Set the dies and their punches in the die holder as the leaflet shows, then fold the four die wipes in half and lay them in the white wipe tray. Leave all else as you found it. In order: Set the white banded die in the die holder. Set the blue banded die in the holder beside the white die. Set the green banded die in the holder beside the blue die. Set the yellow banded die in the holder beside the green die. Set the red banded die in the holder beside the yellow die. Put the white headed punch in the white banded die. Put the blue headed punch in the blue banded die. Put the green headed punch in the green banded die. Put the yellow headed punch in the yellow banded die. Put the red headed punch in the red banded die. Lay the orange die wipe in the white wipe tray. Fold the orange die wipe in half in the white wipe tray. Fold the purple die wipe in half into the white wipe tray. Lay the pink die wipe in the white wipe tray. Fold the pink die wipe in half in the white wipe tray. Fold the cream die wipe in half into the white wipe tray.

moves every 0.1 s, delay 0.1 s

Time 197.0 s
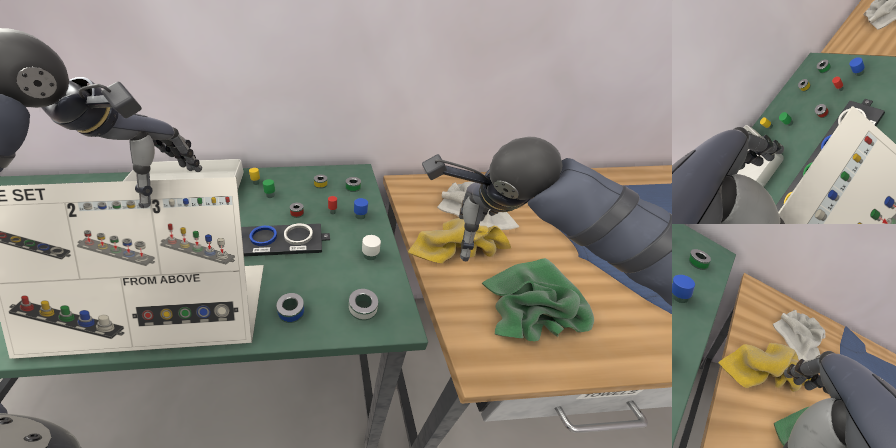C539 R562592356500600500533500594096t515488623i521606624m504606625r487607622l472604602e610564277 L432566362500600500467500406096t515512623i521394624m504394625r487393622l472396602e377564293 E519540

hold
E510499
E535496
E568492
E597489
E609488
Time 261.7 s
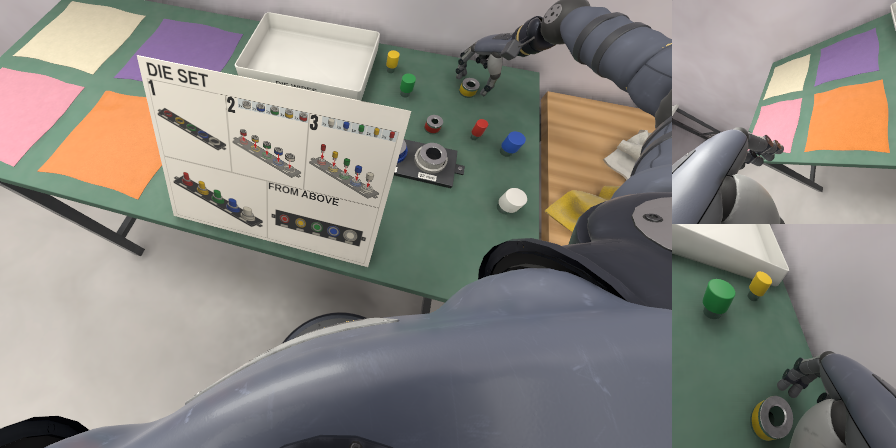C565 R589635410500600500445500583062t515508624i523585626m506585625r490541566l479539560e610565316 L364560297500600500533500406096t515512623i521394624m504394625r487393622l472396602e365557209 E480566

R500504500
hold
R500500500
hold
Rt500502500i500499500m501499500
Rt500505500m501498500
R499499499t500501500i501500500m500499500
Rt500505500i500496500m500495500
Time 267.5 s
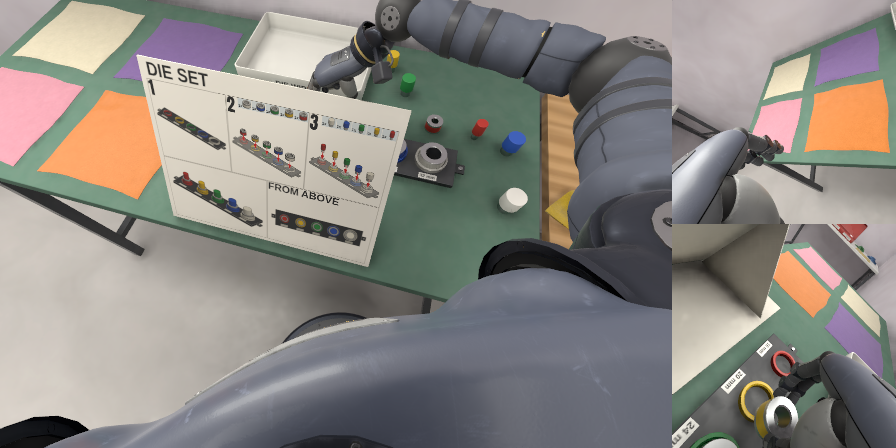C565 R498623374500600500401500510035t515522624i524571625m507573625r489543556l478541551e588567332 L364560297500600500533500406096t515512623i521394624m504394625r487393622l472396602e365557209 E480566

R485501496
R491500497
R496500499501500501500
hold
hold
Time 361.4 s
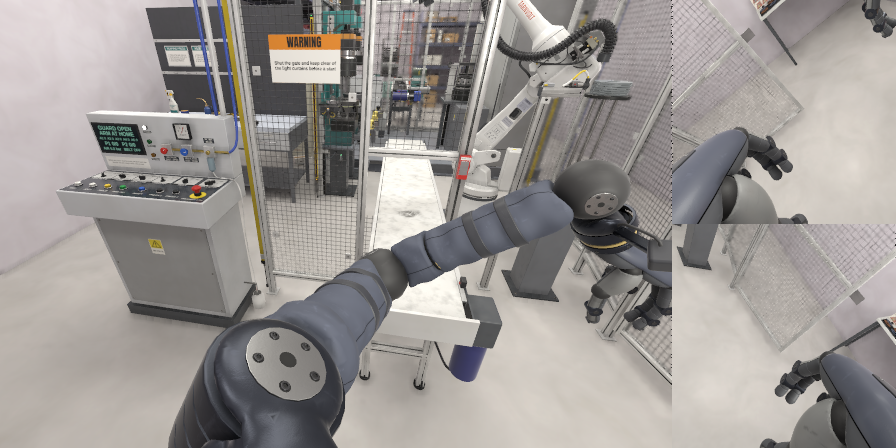C529 R625586265500600499591500542044t515517625i524576625m507576625r490540566l478539559e607551175 L605583330501600500400501509043t515482624i523424625m506424625r490460566l479461559e521583353 E570530

B561500501
B563500501
B563500502
B562500501
B559500501
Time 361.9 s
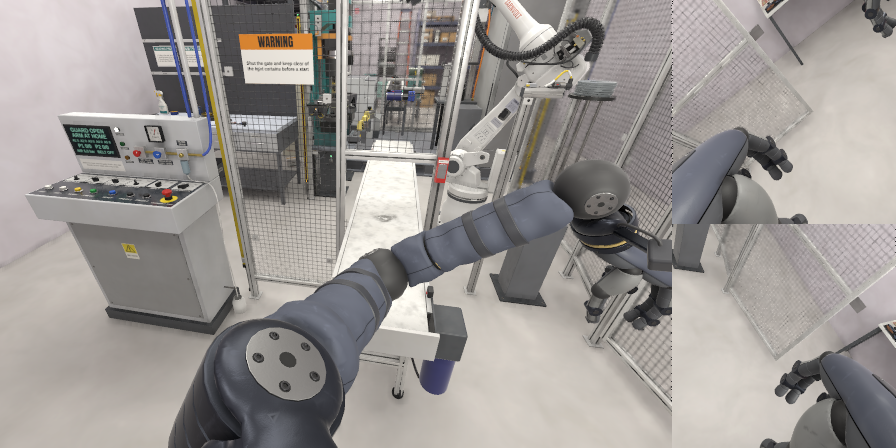C529 R625586265500600499591500542044t515517625i524576625m507576625r490540566l478539559e606551175 L605583330500600500400500509043t515482624i523424625m506424625r490460566l479461559e521583353 E570530

B553500501
B547500501
L497498498500500500500 B539500500
B530500500
R497499499 L497499499 B521500500
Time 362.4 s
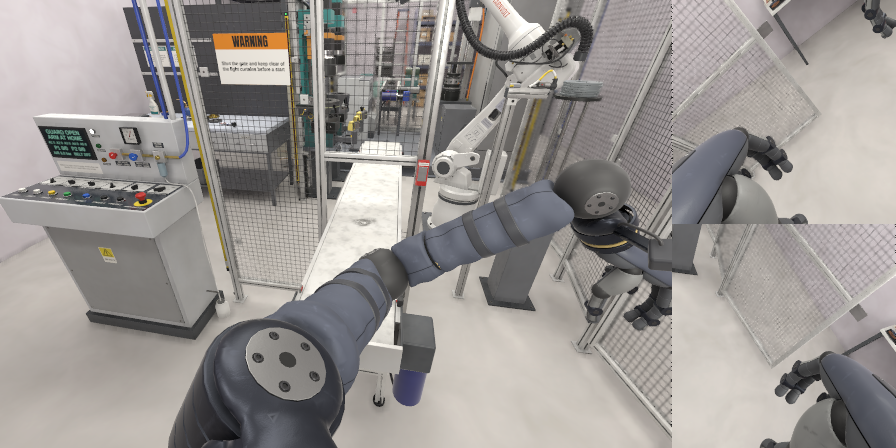C529 R625586265500600499591501542044t515517625i524576625m507576625r490540566l478539559e605551174 L605583329500600500400500509043t515482624i523424625m506424625r490460566l479461559e520583353 E570530

B511500500
B503500498
B500500494
B500500488
B501500481
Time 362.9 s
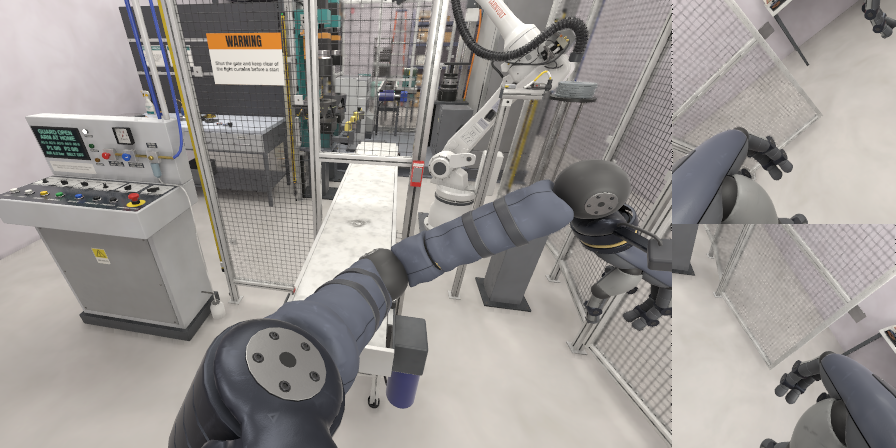C529 R625586265500600499591500542044t515517625i524576625m507576625r490540566l478539559e607551175 L605583330500600500400500509043t515482624i523424625m506424625r490460566l479461559e522583353 E570530

B502500475
L503500499 B502500471
B502500466
R499499498 L499499498 B503500460
B503500455
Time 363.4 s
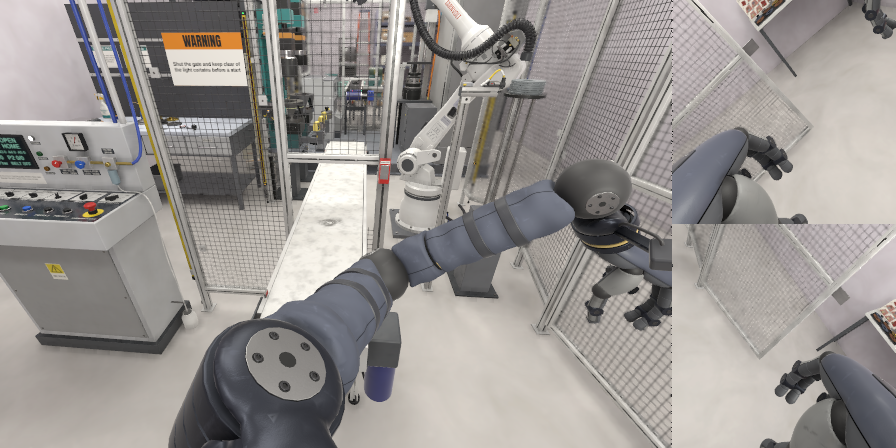C529 R625586265500600499591500542044t515517625i524576625m507576625r490540566l478539559e607551174 L605583329500600500400500509043t515482624i523424625m506424625r490460566l479461559e522583353 E570530

B503500451
B504500446
B505500442
B505500438
B505500434
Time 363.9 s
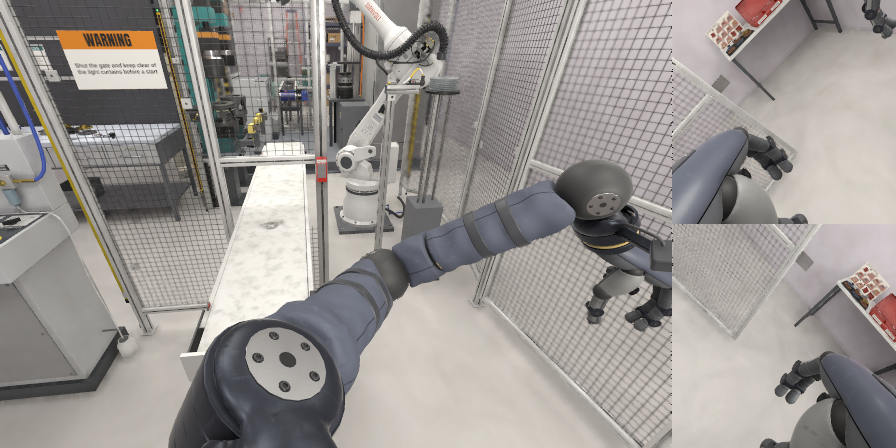C529 R625586265500600499591500542044t515517625i524576625m507576625r490540566l478539559e606551174 L605583329500600500400500509043t515482624i523424625m506424625r490460566l479461559e521583353 E570530

L500499499 B505500430
R500499498 B505500427
B505500425
L500500499 B506500422
B506500420
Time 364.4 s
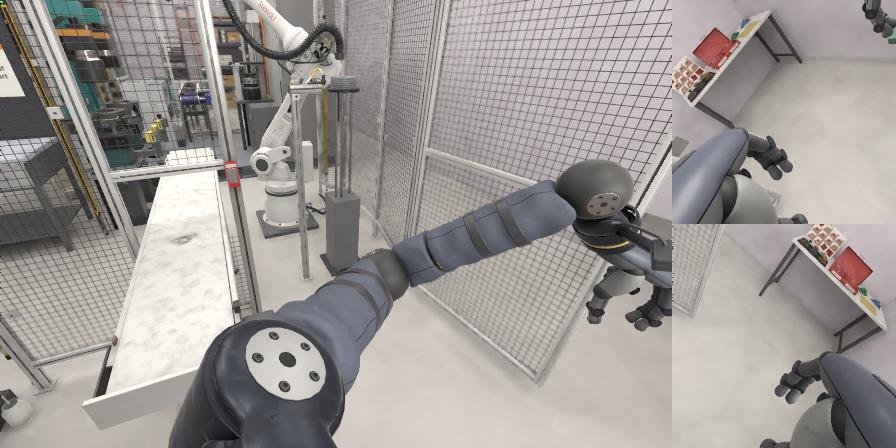C529 R626586265500600499591500542044t515517625i524576625m507576625r490540566l478539559e606551174 L605583329500600500400500509043t515482624i523424625m506424625r490460566l479461559e522583353 E570530

B506500418
B506500417
B506500415
B507500415
B507500415
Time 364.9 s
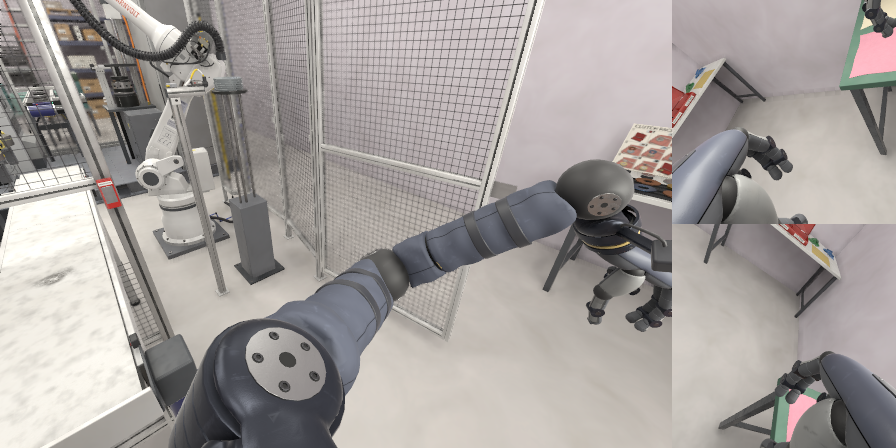C529 R625586265500600499591500542044t515517625i524576625m507576625r490540566l478539559e606551174 L605583329500600500400500509043t515482624i523424625m506424625r490460566l479461559e522583353 E570530

B506500415
B506500416
L499499499 B506500417
B506500418
B506500420
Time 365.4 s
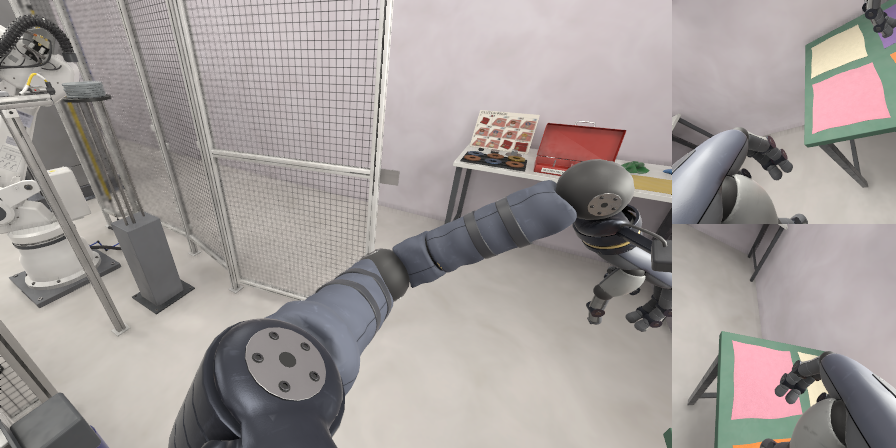C529 R625586265500600499591500542044t515517625i524576625m507576625r490540566l478539559e606551174 L605583329500600500400500509043t515482624i523424625m506424625r490460566l479461559e522583353 E570530

B506500423
B506500425
R499500500 B506500428
B506500432
B505500436
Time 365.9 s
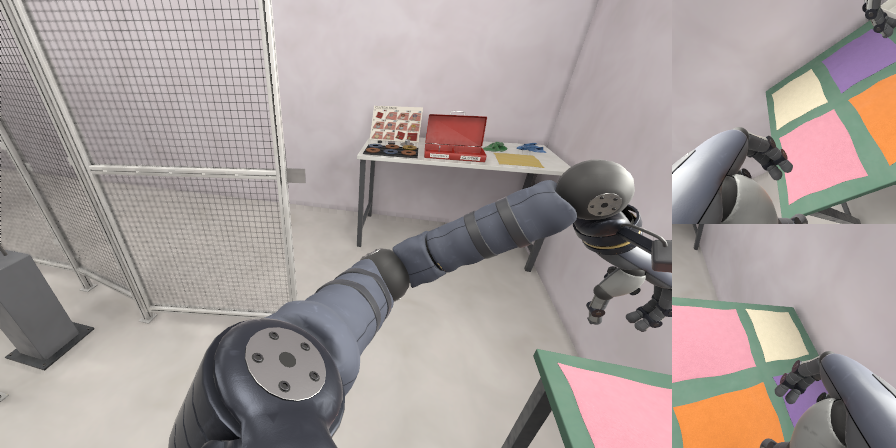C529 R625586265500600499591500542044t515517625i524576625m507576625r490540566l478539559e606551174 L605583329500600500400500509043t515482624i523424625m506424625r490460566l479461559e522583353 E570530

B504500439
B504500444
B504500449
L499500501 B504500454
R500500501 B504500459
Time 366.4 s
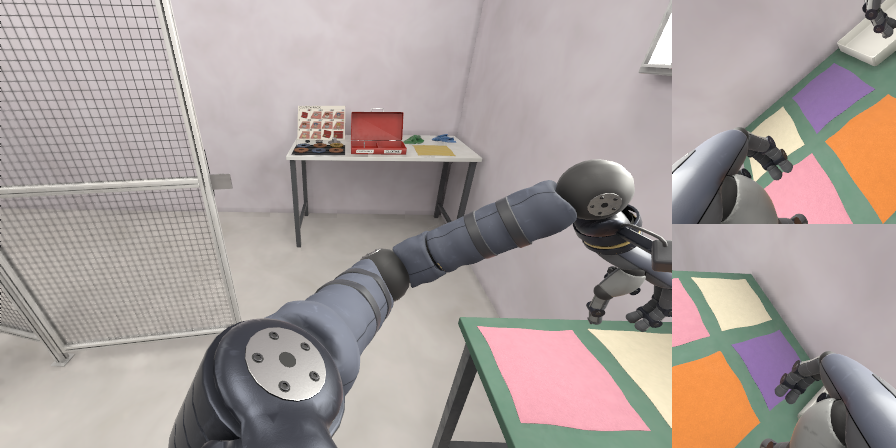C529 R625586265500600499591500542044t515517625i524576625m507576625r490540566l478539559e606551174 L605583329500600500400500509043t515482624i523424625m506424625r490460566l479461559e521583353 E570530

L499500501 B503500464
R499500501 B502500469
B502500475
B502500481
B501500486
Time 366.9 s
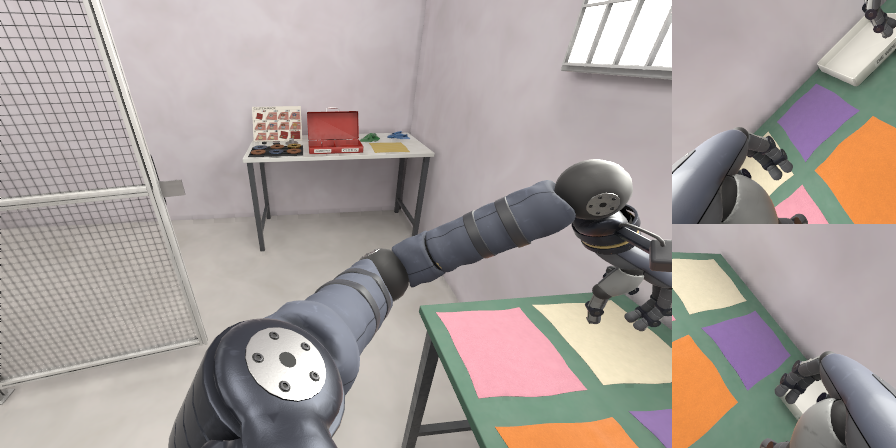C529 R625586265500600499591500542044t515517625i524576625m507576625r490540566l478539559e606551175 L605583329500600500400500509043t515482624i523424625m506424625r490460566l479461559e521583354 E570530

R500500502 L499500502 B501500492
hold
hold
hold
hold
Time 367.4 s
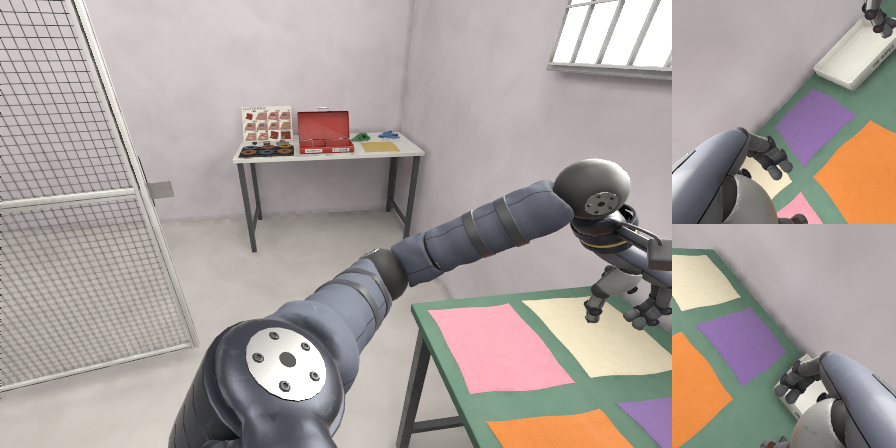C529 R625586265500600499591500542044t515517625i524576625m507576625r490540566l478539559e606551175 L605583330500600500400500509043t515482624i523424625m506424625r490460566l479461559e521583353 E570530

hold
hold
E490502
E467508
E435517
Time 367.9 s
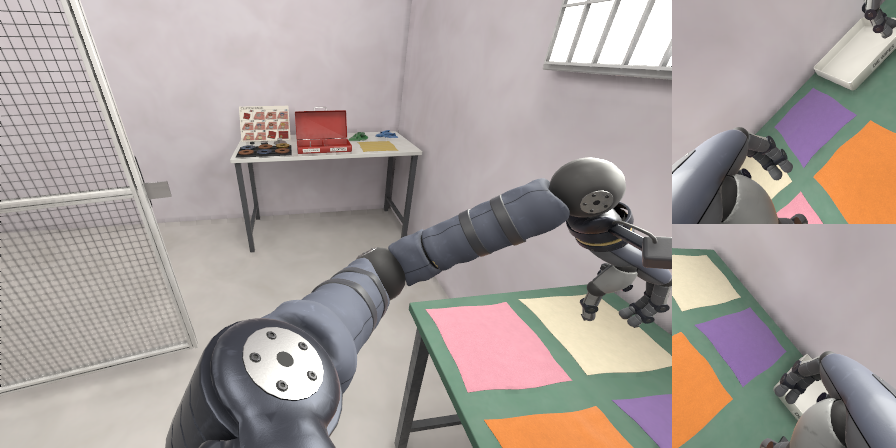C530 R624586271500600499589500546044t515517625i524576625m507576625r490540566l478539559e609551180 L600583334500600500400500505043t515482624i523424625m506424625r490460566l479461559e515583354 E567531

E403525
E377532
E359536
E352538
E358537
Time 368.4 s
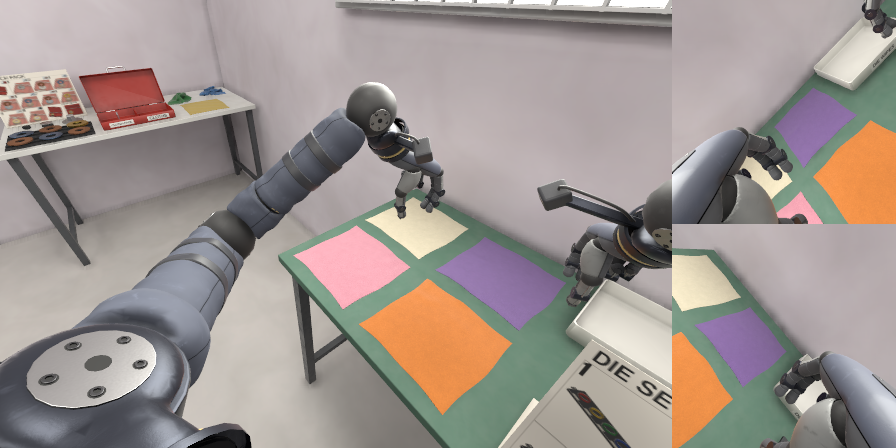C539 R573582339501600499543500590044t515517625i524576625m507576625r490540566l478539559e616547257 L516580375500600500418500443043t515482624i523424625m506424625r490460566l479461559e436579339 E530540

E374532
E401525
E435517
hold
hold
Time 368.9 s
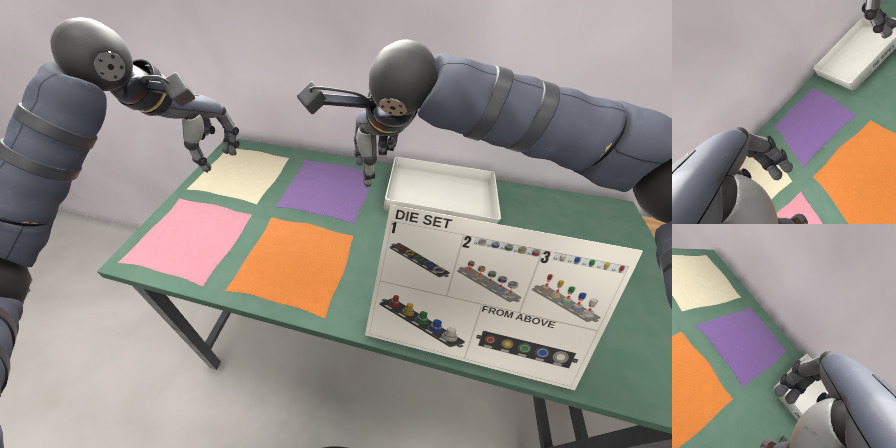C547 R511580362501600500493500600044t515517625i524576625m507576625r490540566l478539559e588545312 L443577366500600500456500410043t515482624i523424625m506424625r490460566l479461559e391577296 E501548

hold
hold
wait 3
R499502500 L500502500
R498504500 L500504501
R496507500500501500500 L499508502500501500500
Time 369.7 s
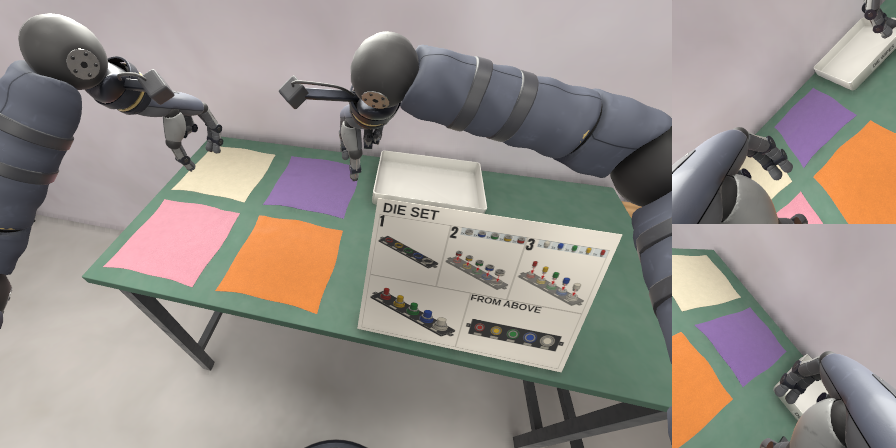C547 R509580362501600500492500600044t515517625i524576625m507576625r490540566l478539559e587545313 L441578365500600500457500410043t515482624i523424625m506424625r490460566l479461559e390577294 E500548

R494511500 L499512503
R491516500500502500500 L499517504500502500500
R489520500500503500500 L499521505500502500500
R487524501500503500500 L499526506500502500500
R485526501500503500500 L499530507500503500500
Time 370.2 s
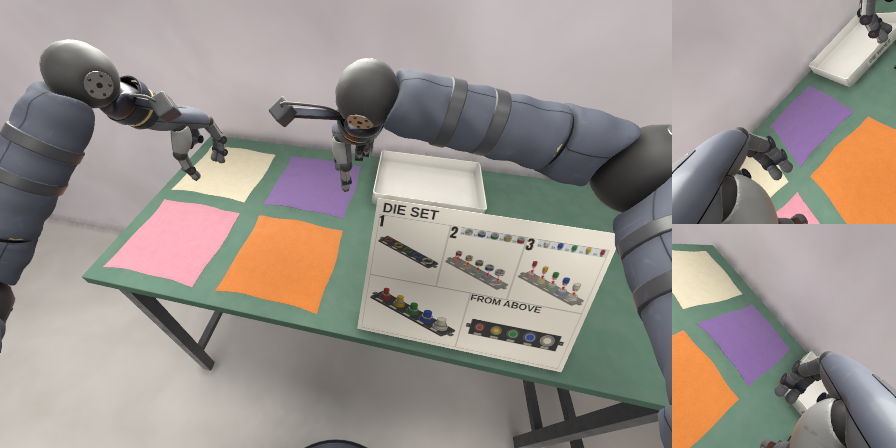C547 R504589362501600500496500600044t515517625i524576625m507576625r490540566l478539559e582550315 L441586368500600500454500411043t515482624i523424625m506424625r490460566l479461559e390582292 E500548

R484530501500503501500 L499532508500504500500
R483532501501503501500e483513504 L499534508500504500500
R484533501501503500500 L499535507501503500500
R487533501500504500500 L499536507501503500500
R489534500500503501500 L500536506500503500500
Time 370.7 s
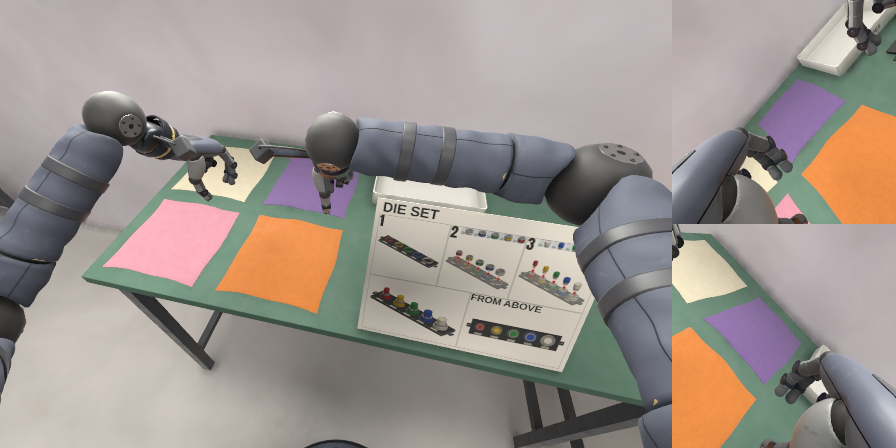C547 R495605363500600500502500600044t515517625i524576625m507576625r490540566l478539559e573558317 L441605372500600500448500414043t515482624i523424625m506424625r490460566l479461559e391589288 E500548

R492535499500502500500 L501536505
R496535500 L502536504
R497535500e496517497 L502537503
R500536499e497515497 L502537502
R501537499 L502536502
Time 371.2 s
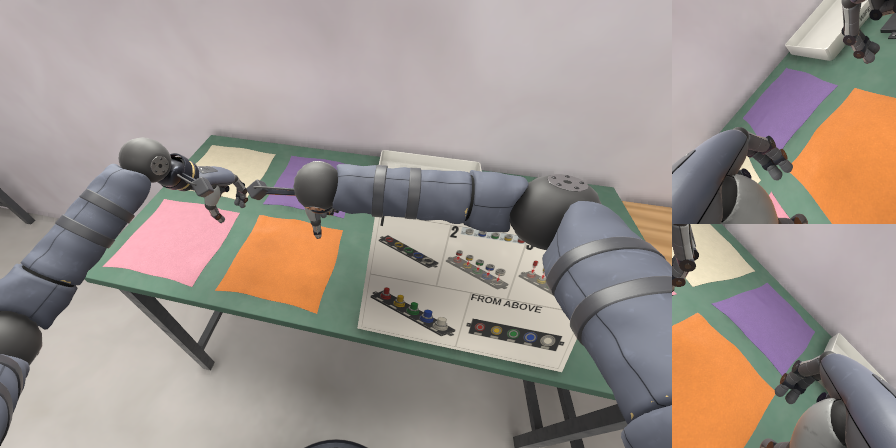C547 R492625363500600499504501600044t515517625i524576625m507576625r490540566l478539559e569569316 L441626374500600500447500415043t515482624i523424625m506424625r490460566l479461559e394596285 E500548

R502537499 L503536502
R503535499 L503536502
R503534499 L503535501
R502532499e498514495 L503532501
R501528499e497511496 L502528501
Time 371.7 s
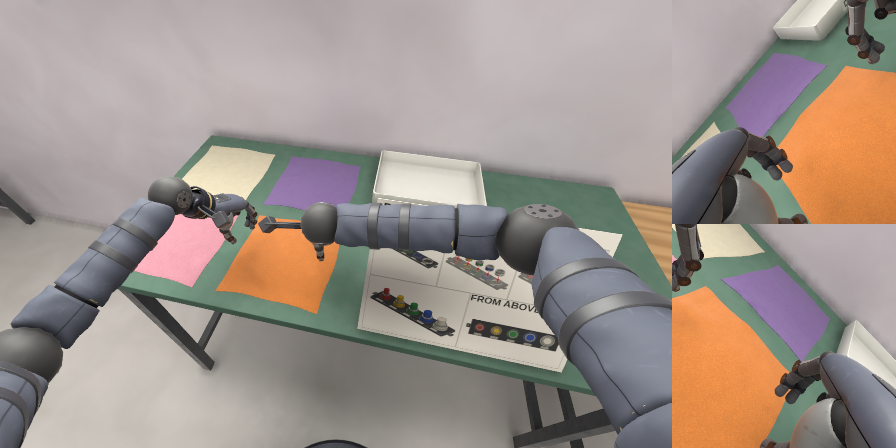C547 R493645363501600499504501600044t515517625i524576625m507576625r490540566l478539559e567579313 L443645375500600500447500415043t515482624i523424625m506424625r490460566l479461559e398602283 E500548

R501524500e497511496 L502523501
R501519500e498510496 L501518501
R501514499e499507497 L501514501
R501509500e499504498 L501510500
R500505500 L501506500
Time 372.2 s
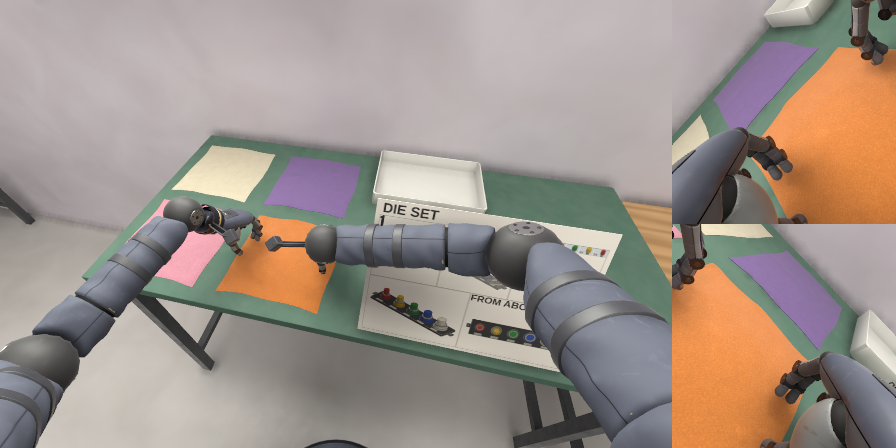C547 R494656363500600500504500600044t515517625i524576625m507576625r490540566l478539559e566583312 L443656376500600500447500415043t515482624i523424625m506424625r490460566l479461559e401605282 E500548

R500502500
L500500500
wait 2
R500500499
R500502499 L500501500
R500503500 L500502500
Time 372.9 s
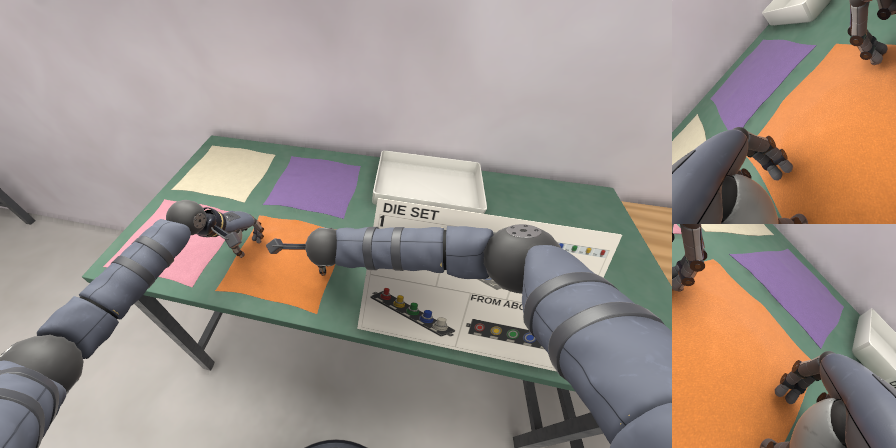C547 R494657363500600500504500600044t515517625i524576625m507576625r490540566l478539559e566584312 L443657376500600500447500415043t515482624i523424625m506424625r490460566l479461559e402605283 E500548

R500504500
R500504500 L500501500
R500503500
R500503500 L500501499
R500504500t500501500
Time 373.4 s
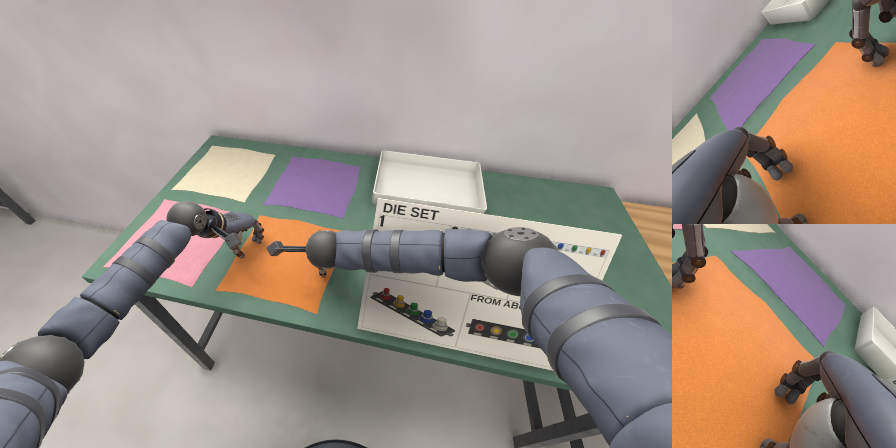C547 R494659363500600500504500600044t515517625i524576625m507576625r490540566l478539559e565585311 L443658376500600500447500415043t515482624i523424625m506424625r490460566l479461559e402606283 E500548

R500505500m499500500 L500502500
L500502501
Ri500501500 L500502501
R501504500 L500502501
L500502501t500498500i500502500m500502500
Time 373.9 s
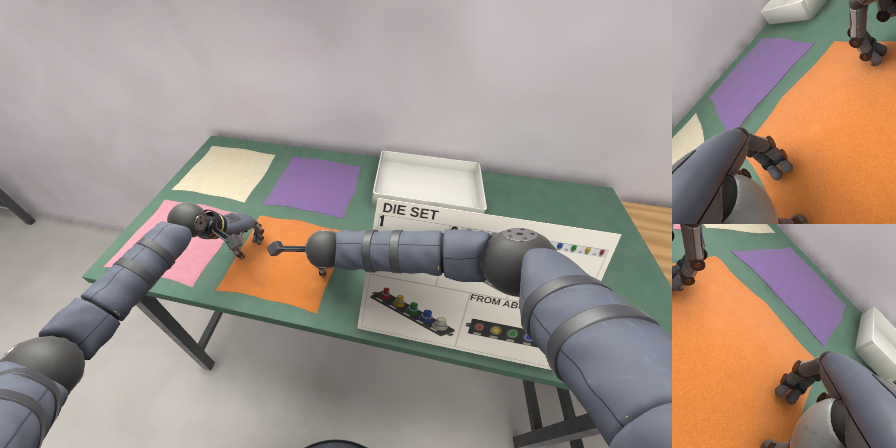C547 R494659363500600500504500600044t514517625i523576625m506576625r490540566l478539559e565585312 L443659376500600500447500415043t515482624i523424625m506424625r490460566l479461559e402606283 E500548

Rt501510498i500495499m500496499r500500499l501500499 L500502501t500494499m500503499r500500499
Rt502520496i500491499m500491498r500500497l501501498 Lt501486498i500505500m500506499r500500497l500500498
Rt503527494i499487498m500488497l501501497 L500503500t501479496i500509499m500510498l501500497
R501504501t502522495r500500497 Lt501484497m500508498r500500497
R501504499500500500500t499487503i500503501m500506502r500500502l500500502 L500503500t500494499i500506499m500505499r500500497l501499497
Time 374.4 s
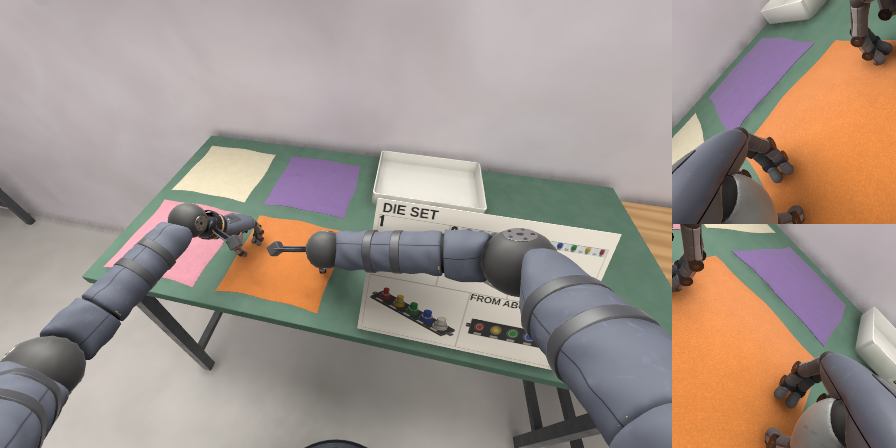C547 R494660363500600500504500600016t517537621i523570625m506566623r490540563l479540557e565585311 L444659376500600500447501415022t516467622i523428625m506432624r490460563l479461557e402606283 E500548

Ri500506501r500500502l500499503 Lt499516503i500496501m500493502r500500502l500500502
R500500500500500500500i501507501 L500500499500500500500r500500502
Rt499490501i501506501r500500501 L500500500i500495501l500500503
Rt499491500i500502500r500500501 Li500496500r500500502l500500502
Rt500493500i500499500 Lt500504500m500498500
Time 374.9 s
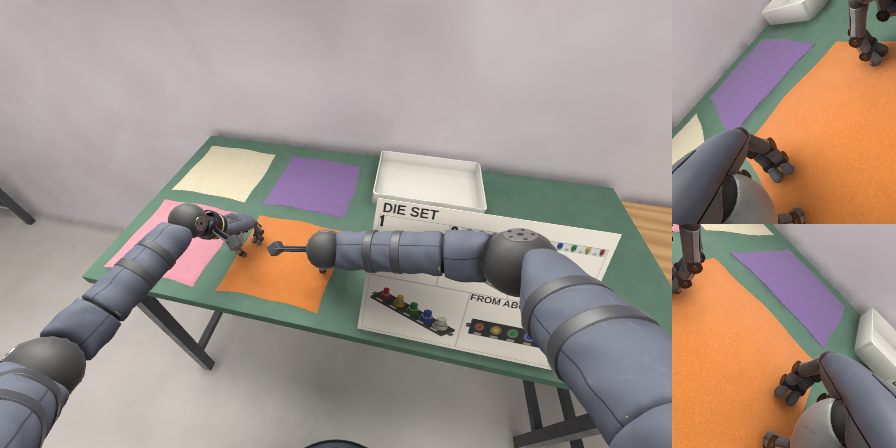C547 R494659364500600501504499600037t515523624i524575626m506574625r490540565l479539559e565585311 L444659377501600501447501415036t515478624i523426626m506427625r490460564l479461559e402606283 E500548

Rt500493501 Lt499504500
Rt500499501 Li500501500m500499500
R500502499t501508499i499496499m500497499r500500499l500500499 L500501500t499503501i500502500
R500504499t501515498i499493499m500494499r500500497l501500497 L500502500t500496500m500502500
R500505500t502518496i499492498m500492498 L500503500t501489499i500505499m500505499r500500498l500500498
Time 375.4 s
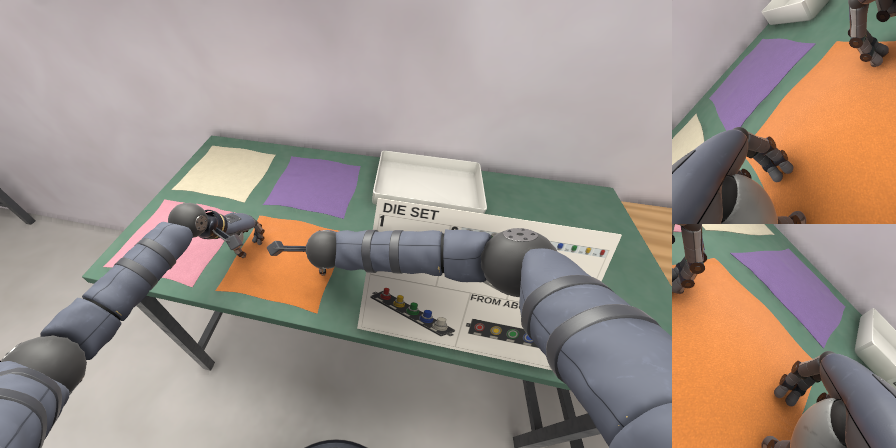C547 R493659363500600500504500600035t514521624i523572625m506571624r490540565l479539559e565585312 L444659377501600501447501415038t515479624i523426625m506427625r490460566l479461560e402606283 E500548

Rt502515497i500495499r500500497 Lt501484497i500507499m500508498r500500497l501500497
Rt502510499i500498500m500498500r500500497l501500497 L500504501t501488498i500505499m500506499
Rt500502500 Lt501494499m500503500r500500497l501499497
R501504502t500499501i500502501m500501501r500500497 Lt500501501r500500497
Ri501501501r500501498l500501499 L500504500t500503501i500500501l500500498
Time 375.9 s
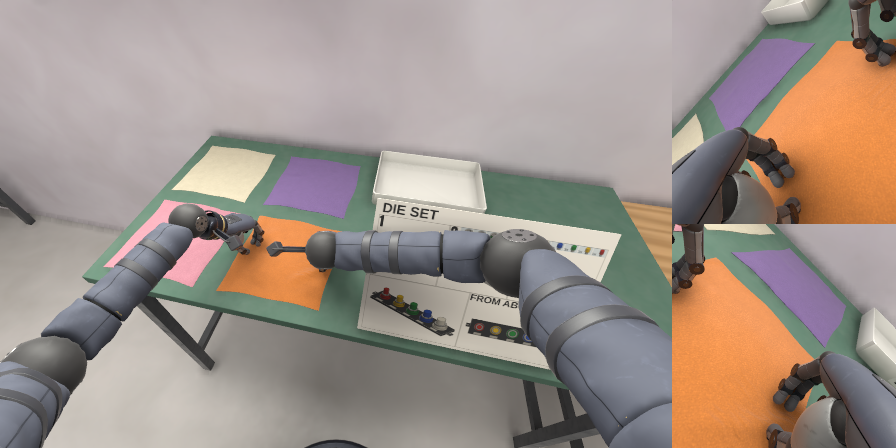C547 R493660364500600500504500600020t515531623i523566624m506566624r490540560l480539555e564586312 L444660377501600501447501415019t515467622i523432624m506434624r490460562l479460556e402606283 E500548

Rt500498501i501502501 Lt500504501r500499498l500500498
Rm500501501r499501501l499501500 Ll500500499
Rt500498501l500500502 Lm500500501r499499501l500500501
Rt500498501r500500502 Lt500503501
Rt500496501i500503501m500502501r500500502 L499505500t500505501m500498501r500500502
Rt500494501i500504501m500504501r500500502l500500502 Lt500507501i500497500m500496500r500500504l500500502
Rt500493501i500505501r500500502l500500503 Lt500509501m500495500r500500505
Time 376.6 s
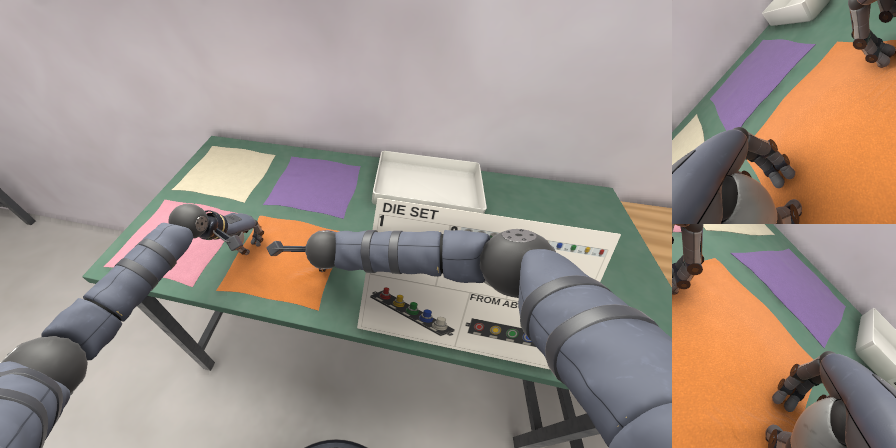C547 R493660364500600501504499600022t515530623i523566625m506567625r490541562l479540556e564586312 L444660377501600501447502415021t515469623i523432625m506434625r490459562l479460556e402606283 E500548

Rt500492501m501505501r500500502 L499504500i501496501m500495501r500500504l500500502
R501505500t500491502i501506501r500500502 L499504500t500511502m500495501l500500502
Rt500490502i501506501m501505501r500500502l500500501 Lt500512502i501495501
Rt499489502i501507501m500505501r500500502 Lt499512502m500496501
Rt499488501 Lt499511502i500495501m500497501
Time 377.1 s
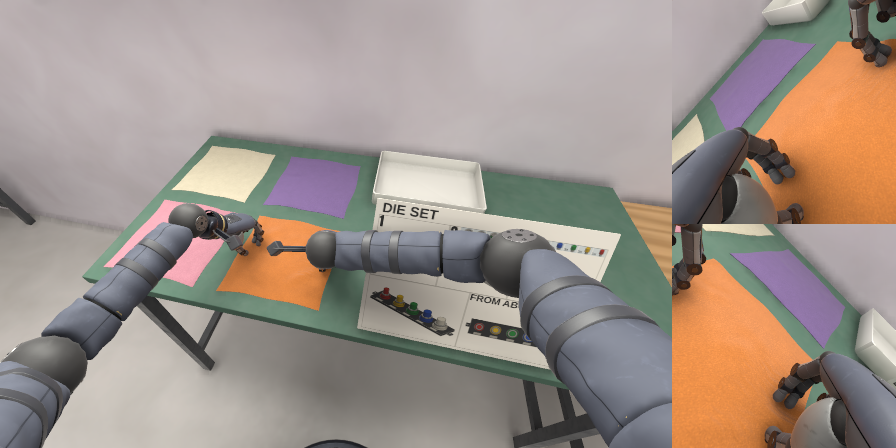C547 R493659364500600501504499600027t516528624i524570625m507571625r490541565l478540559e565585312 L444659377501600501447501415029t515474624i524430625m506429625r490459566l478460559e402606283 E500548

Rt499487501 Lt499511502l501501501
Rt499495501i500501500m500502500 Lt500505501i500498500m500499500
Rt500504500i500497500m500498500r500500499 Lt500493499i499504499m500504499r500500499l501500500
Rt501513498i499493499m500494499r500500497l501500498 L499504499t501484496i499509498m500509498r500500497l500500497
Rt502521494i499489497m500490497 Lt502478493i499513497m500512496l501500497
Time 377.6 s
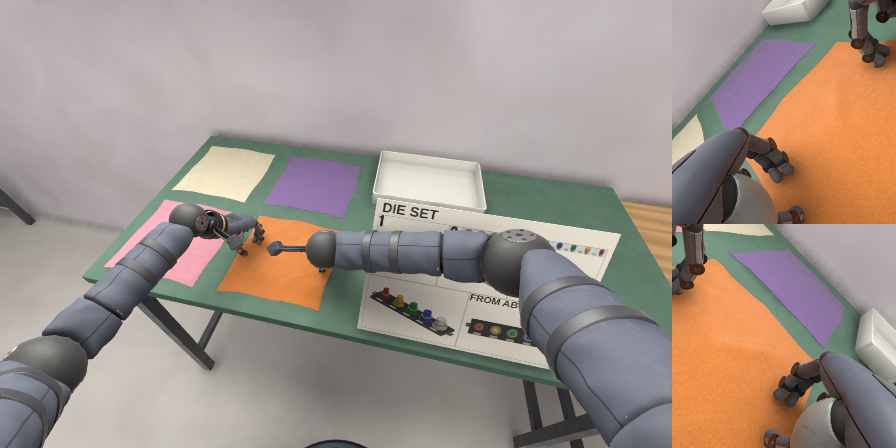C547 R493659364500600501504499600028t515527624i524570626m506570625r490541565l478540559e565585312 L444659377500600501447501415026t515472624i523431625m506431624r490459565l479461559e402606283 E500548

Rt503527491i498486496m499488496r500500497l501501497 Lt503474491i499513497m500512496r500500497l501500497
Ri499487497m499491497r500500497 Lt502482493i499512497m499509497r500500497l501499498
Rt500505499i499492499m500497500l500500498 L499502499t498518506i501496502m500494504r500500502l500500502
R500499499500500500500t497476508i501505502m501508504r500499503l500499503 L500499499500500500500i501492503r500500502l500501502
Ri501506502r500500505l500498503 Li501491503l500501503
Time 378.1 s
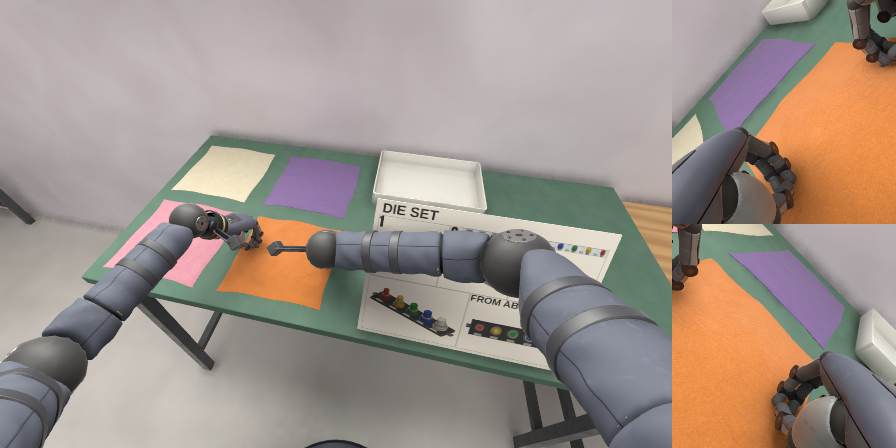C547 R493660364500600501504499600000t517547619i523561624m506560623r490540562l479540556e565586311 L444659377501600501447501415012t516464622i523437624m506437624r490460564l479461558e402606283 E500548

Ri501508502 Li501492502r500500502l500500502
Ri500504501r500500502l500500502 Lt500505501m500497501
Rt500495501 Li501495501
Rt500495501
Rt500494501 Lt500504500
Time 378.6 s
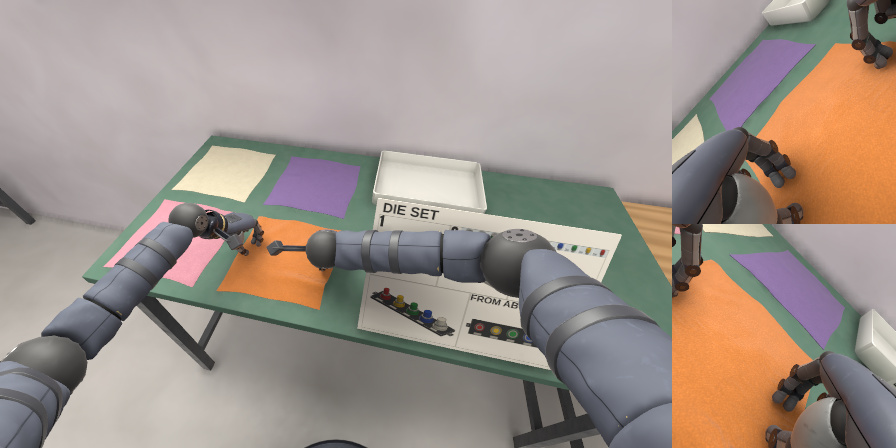C547 R493659364500600501504499600023t515529624i523568626m507567625r490540566l478539560e565585311 L444659377501600501447501415025t515472624i524432626m506433626r490460566l479461559e402606283 E500548

R500502500t500501501i500496500m500496500 Lt500497500i500504500m500504500
R500503500t500503501i500494500m500495500 L500503500t500496500i500507500m500505500
R500504500t500504500i500494500 Lm500506499
R501505500t500505500i500493500m500495500 Lt500496500i500509499m500506500
Rt500506499i500494499m500495500 L500504500t500496500i499510499m500505500
R501505501t500503500i500493500m500495500 Lt500496500i499509499m500505500
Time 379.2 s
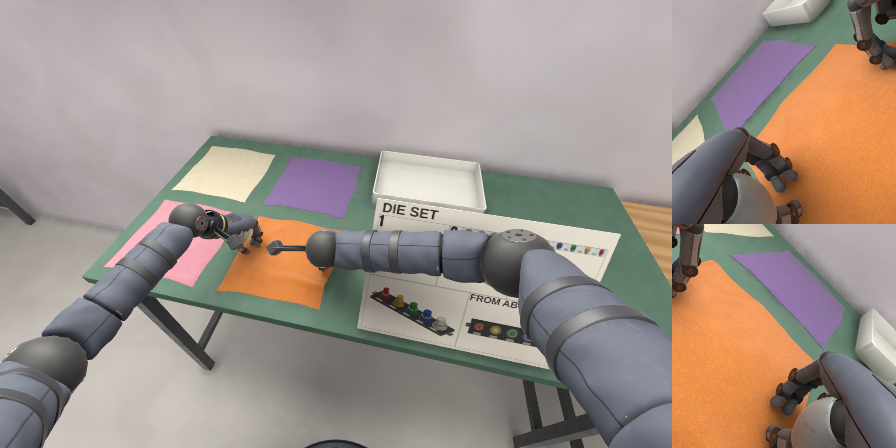C547 R493659364499600501504499600013t515531625i524559626m507560625r490540566l479539560e565586312 L444659377501600501447502415013t515468624i525438627m506441626r490460566l479461559e403606283 E500548

Rt500501500i500493500m500495500 L500505500t500495500i499503499m500506500
Ri500495500m500495500 Lt500496500m500505500
Ri500493499m500495500 Lt500496500m500505500
Ri500493499m500495500 Lt500495500m500506500
Rm500494500 Lt500494500m500501500
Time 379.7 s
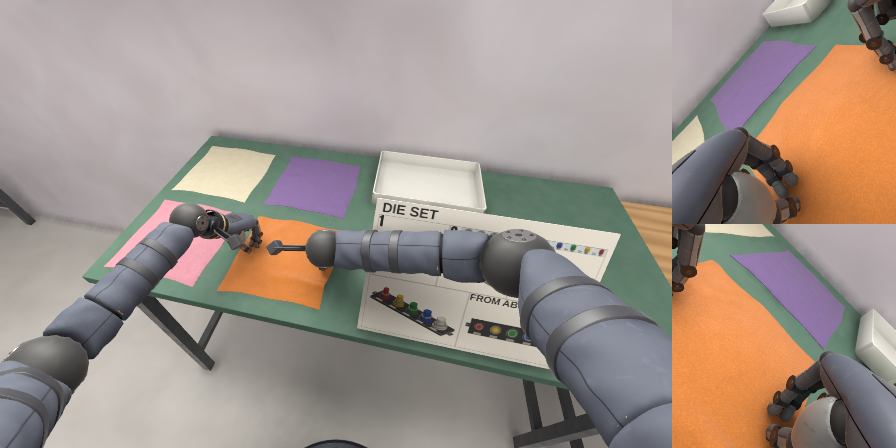C547 R493659365499600501504499600005t515531625i524550626m507553626r490540566l479539560e564586312 L444659378501600502447502415004t515463625i524441626m506446626r490460566l479461559e403606283 E500548

R501505501t500501499m500494499 Lt500494500m500501499
Rt501512497i499497499m499495498l500500499 Lt500494500
Rt502528490i497492496m498489493r500500498l500500498 Lt500494500
Rt504537483i495486493m497484489r500500497l501500497 Li500501499
Rt505535481i494484491m498484489 Lt501485493i499508497m499509496r500500499l500500499
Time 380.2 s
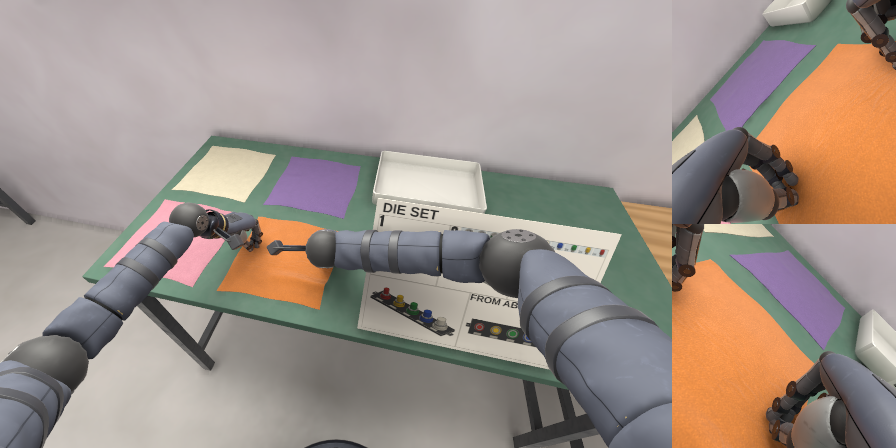C547 R493660364500600501504499600000t515541622i523545624m506546623r490540565l478539558e564586312 L444659377501600501447502415000t515456625i524441625m506446626r490460566l479461559e403606283 E500548

Rt505532483r500500497l501501497 Lt503470485i497517494m498517492r500500497l500500497
R501504502m498487492r500500497 Lt505461477i496520492m498521488
R501505502t505530483i494483491r500500497l501500498 L500503501m498518489r500500497l501500497
R501505501r500500497l500500498 L501503501m497515490r500500497l501499498
Rl500500498 Ll501499498
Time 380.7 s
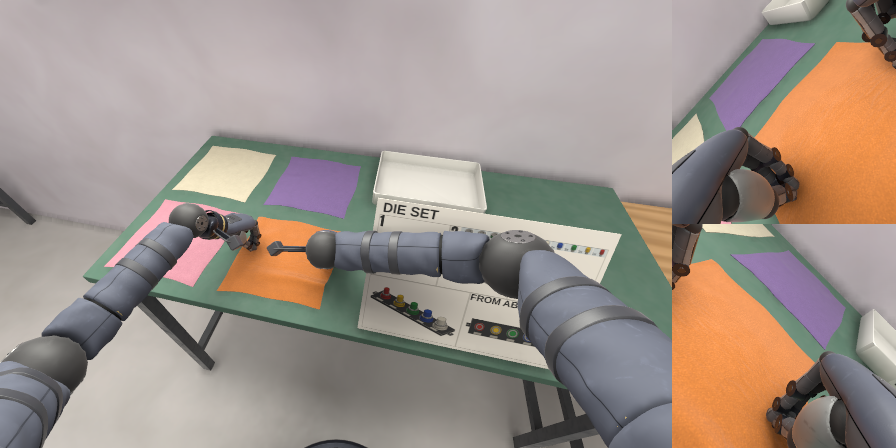C547 R493660365499600501504499600000t515543622i523545624m506545623r491540560l479540555e564586312 L444659377501600501447501415000t516453624i523447624m506453623r491460562l479461556e402606283 E500548

Rt505531482m498486491r500501497l500500498 Lr500500497l500500498
R501506501l500501498 Lr500500497l500500498
Lm498514491l500500498
R502505501r499501498 Lr499499497l500499498
Rl500501499 Ll500499498
Rr499501499 L501503502
Rr500502499 Lr500499499l500499499
